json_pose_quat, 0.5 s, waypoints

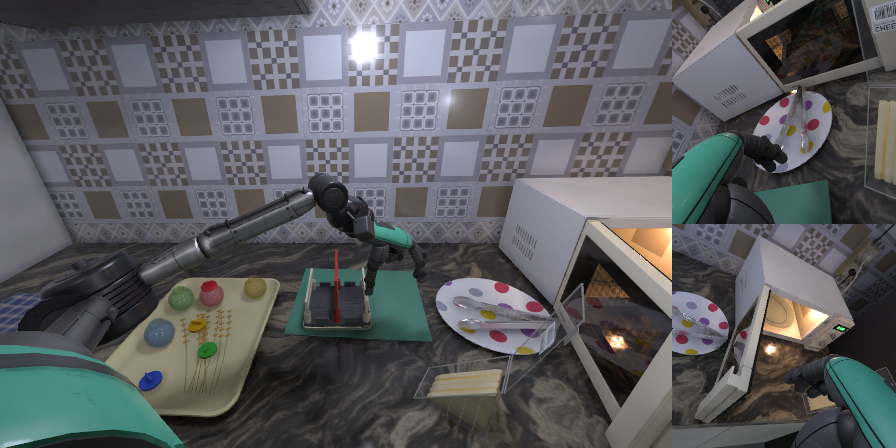R 428 -204 396, 0 0 -100, 100 0 0, 96, tips 15 -12 123, 21 106 124, 4 106 125, -13 107 122, -28 104 102. L 516 213 186, 3 -7 -100, -78 62 -7, 89, tips 15 5 124, 24 -99 125, 6 -99 125, -10 -40 66, -21 -39 60. Base. Head 34 23. Camera 102 52 516, 74 52 -43, 56 -83 -3
{"right": {"position": [0.428, -0.204, 0.396], "rotation": [0.000, -0.707, -0.707, -0.003], "gripper": 0.096, "thumb": [0.015, -0.012, 0.123], "index": [0.021, 0.106, 0.124], "middle": [0.004, 0.106, 0.125], "ring": [-0.013, 0.107, 0.122], "little": [-0.028, 0.104, 0.102]}, "left": {"position": [0.516, 0.213, 0.186], "rotation": [0.002, 0.436, -0.899, 0.039], "gripper": 0.089, "thumb": [0.015, 0.005, 0.124], "index": [0.024, -0.099, 0.125], "middle": [0.006, -0.099, 0.125], "ring": [-0.010, -0.040, 0.066], "little": [-0.021, -0.039, 0.060]}, "base": [0.000, 0.000, 0.000], "head": [0.599, 0.398]}

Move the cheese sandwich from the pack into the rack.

{"left": {"position": [0.483, 0.075, 0.160], "rotation": [0.005, 0.636, -0.771, 0.012], "gripper": 0.090, "index": [0.024, -0.099, 0.126], "ring": [-0.011, -0.040, 0.066], "little": [-0.021, -0.040, 0.060]}}
